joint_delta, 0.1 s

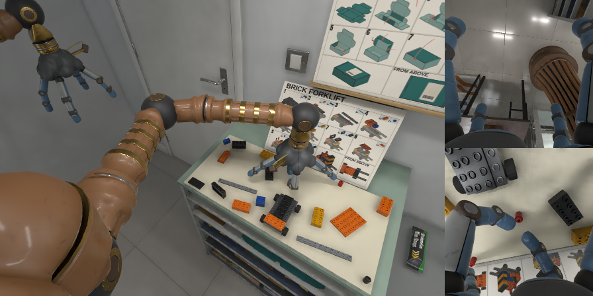R joints 14 83 94 104 98 88 85, 349 -773 59, 0 0 -100, 92 -40 0, 21, tips 0 -20 163, 146 0 158, 0 20 163, -146 0 158. L joints 3 104 -85 64 -80 101 -28, 745 -119 335, 0 0 -100, 0 -100 0, 195, tips 0 110 179, 110 0 179, 0 -110 179, -110 0 179. Torso joints 307. Base. Camera -73 -448 748, 69 -14 -71, -29 -95 -9

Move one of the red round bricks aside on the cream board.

R500498503499503498501501t500500500i500500500m500500500r500500500 L499500500499500500500500 B500500500
